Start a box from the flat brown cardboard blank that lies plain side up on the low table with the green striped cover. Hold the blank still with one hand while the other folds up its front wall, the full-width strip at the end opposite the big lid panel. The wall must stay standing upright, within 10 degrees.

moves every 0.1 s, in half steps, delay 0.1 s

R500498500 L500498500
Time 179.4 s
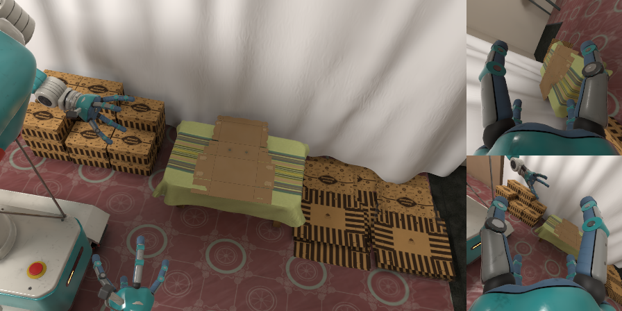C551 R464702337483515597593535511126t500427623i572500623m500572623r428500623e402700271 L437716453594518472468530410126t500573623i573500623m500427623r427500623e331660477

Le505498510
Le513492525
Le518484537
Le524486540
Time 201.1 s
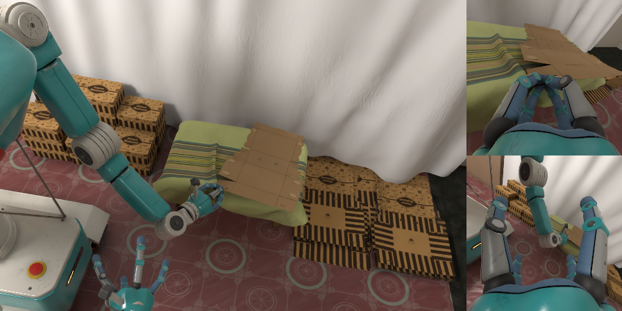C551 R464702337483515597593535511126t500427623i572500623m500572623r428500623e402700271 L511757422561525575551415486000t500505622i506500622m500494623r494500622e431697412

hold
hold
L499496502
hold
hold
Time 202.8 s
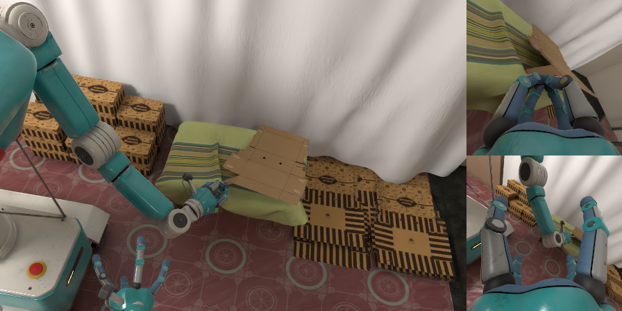C551 R464702337483515597593535511126t500427623i572500623m500572623r428500623e402700271 L514752423561522576512402519000t500505622i506500622m500494623r494500622e431697413

hold
L500496500
hold
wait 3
L490500502
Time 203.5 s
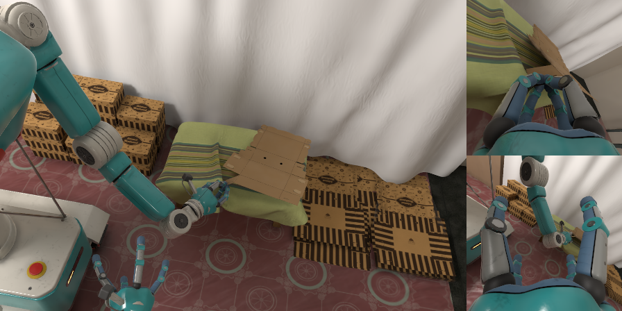C551 R464702337483515597593535511126t500427623i572500623m500572623r428500623e402700271 L514752423561522576509403520000t500505622i506500622m500494623r494500622e432697412

L479502506502498501500
L468502506503494503500
L464504508503492503500
L461502508502490504500
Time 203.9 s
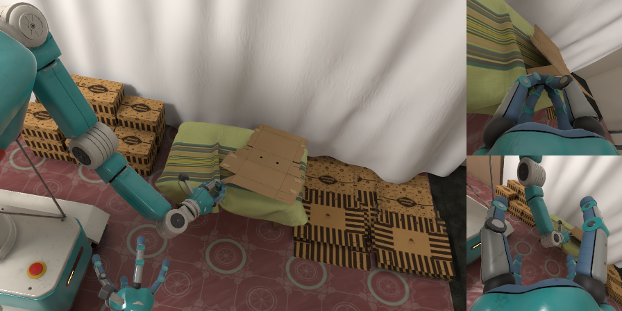C551 R464702337483515597593535511126t500427623i572500623m500572623r428500623e402700271 L510753424559521578510402519000t500505622i506500622m500494623r494500622e428699413

L462498510502490504500e475512510
L468498509502492501500
L478498507
L487496502500498500500
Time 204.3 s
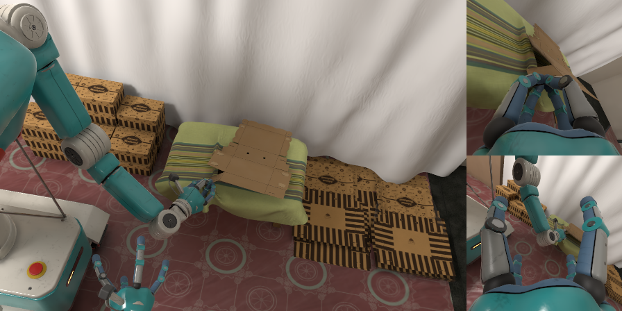C551 R464702337483515597593535511126t500427623i572500623m500572623r428500623e402700272 L502754426554522582511402519000t500505622i506500622m500494623r494500622e423701415

L494496500500498500500
hold
hold
hold
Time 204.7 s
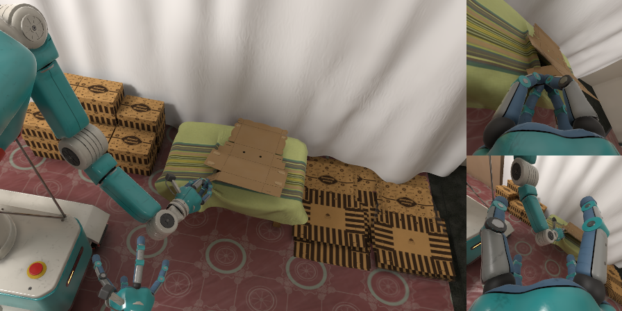C551 R464702337483515597593535511126t500427623i572500623m500572623r428500623e402700272 L501754426552522582511402519000t500505622i506500622m500494623r494500622e421702415

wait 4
Lt500494497i484500488m500517487r515500491
Lt500499499i506500500m500494500r501500500
Lt500498499
Li506500500m500494500
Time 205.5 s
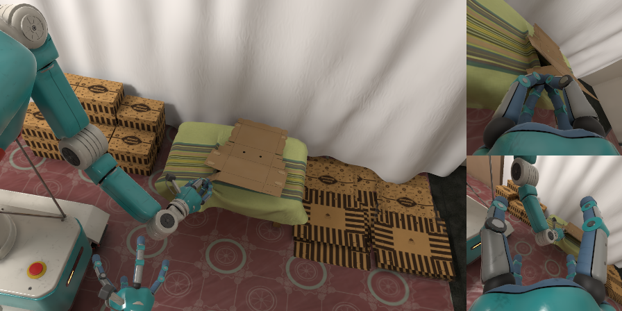C551 R464702337483515597593535511126t500427623i572500623m500572623r428500623e402700272 L501754426552522582511402519000t500507623i507500622m500493622r493500623e422702415

Li506500500m500494500
Li506500500
Li507500500m500498501r502500499
hold
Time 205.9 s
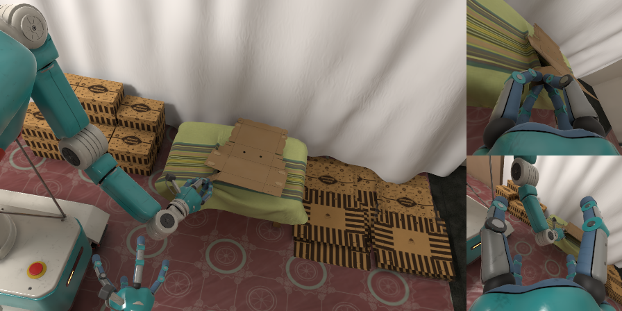C551 R464702337483515597593535511126t500427623i572500623m500572623r428500623e402700272 L501754426552522582511402519007t500507623i514500622m500487622r492500624e422702415

hold
L503490500499500502500
L506482500497502503500
L507476501498502506500
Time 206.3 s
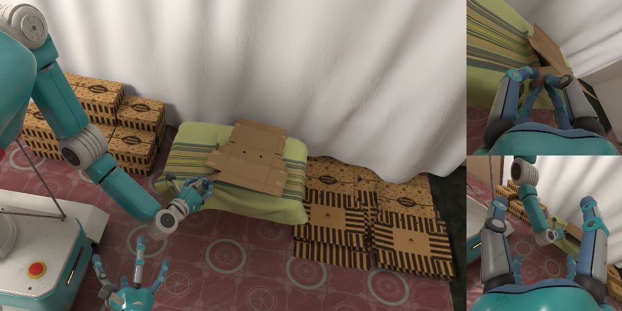C551 R464702337483515597593535511126t500427623i572500623m500572623r428500623e402700272 L501753426552522582511403519007t500507623i519500622m500486623r492500624e421702415

L509472502498502506500
L510472501498502506500
L508474499496502505500
L503484500
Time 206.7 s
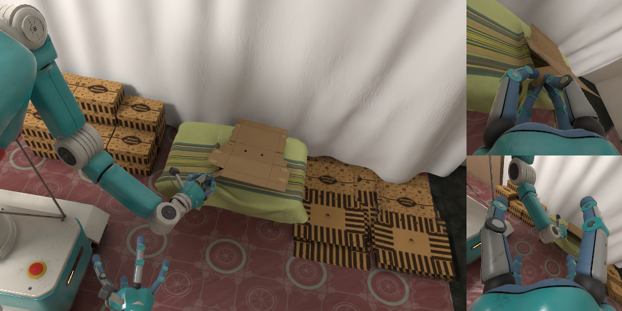C551 R464702337483515597593535511126t500427623i572500623m500572623r428500623e402700272 L503748426553526581516404521007t500507623i519500622m500486623r492500624e418703416

hold
L500496500
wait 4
Li504500501m500495500
Li509500500m500494499r502500499
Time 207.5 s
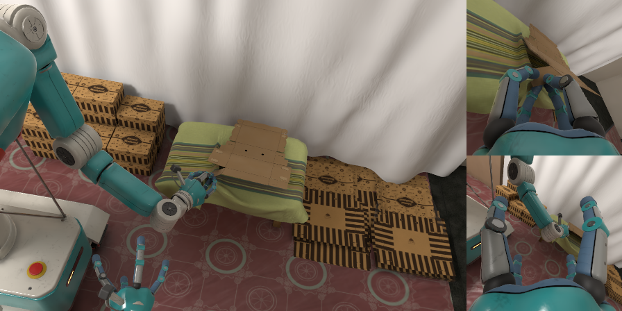C551 R464702337483515597593535511126t500427623i572500623m500572623r428500623e402700272 L503747426553528580517404522007t500507623i519500622m500486623r492500624e417704416

Lt500498499i509500501
Li509500500m500493500r501500499
Li510500501m500491501
Li510500500m500490501
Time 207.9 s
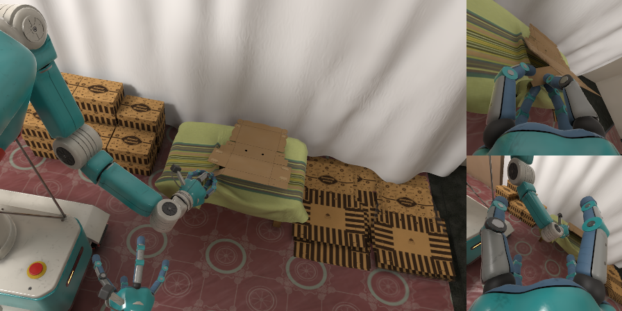C551 R464702337483515597593535511126t500427623i572500623m500572623r428500623e402700272 L503747426553528580517404522013t500507623i527500623m500481622r492500624e417704416

Li510500500m500490501r501500500
Lm500490501
hold
hold
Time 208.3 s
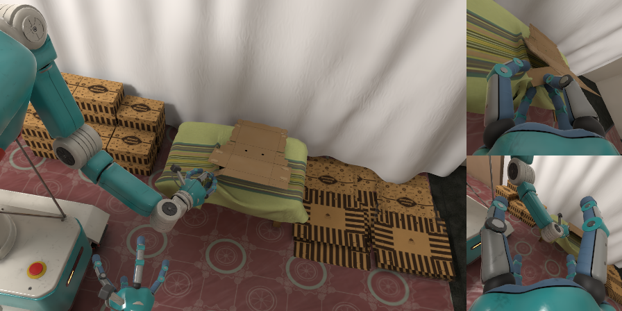C551 R464702337483515597593535511126t500427623i572500623m500572623r428500623e402700272 L503747426553528580517404522024t500507623i538500623m500470623r491500624e417704416

hold
hold
hold
L506498500496494489500
L513498501493488478500
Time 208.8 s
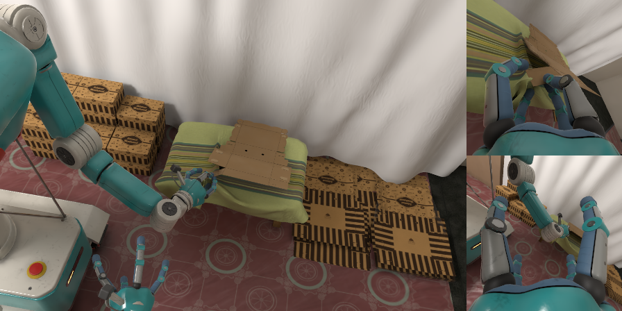C551 R464702337483515597593535511126t500427623i572500623m500572623r428500623e402700272 L503747426553528580517404522028t500507623i540500623m500466624r491500624e417704416

L517498499490484472500
L517500499490482470500
L520500499490484470500
L518500500490484472500
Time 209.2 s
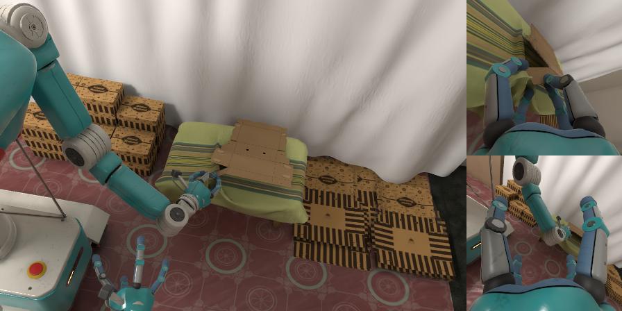C551 R464702337483515597593535511126t500427623i572500623m500572623r428500623e402700272 L507747426549523584495404529028t500507623i540500623m500466624r491500624e426700413

L511498499492490482500
hold
hold
hold
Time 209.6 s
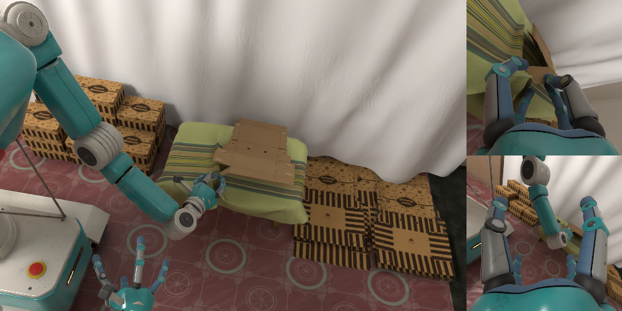C551 R464702337483515597593535511126t500427623i572500623m500572623r428500623e402700272 L509747426545521587480408533028t500507623i540500623m500466624r491500624e433695410

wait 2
L497496500501500498500
hold
L500496500
hold
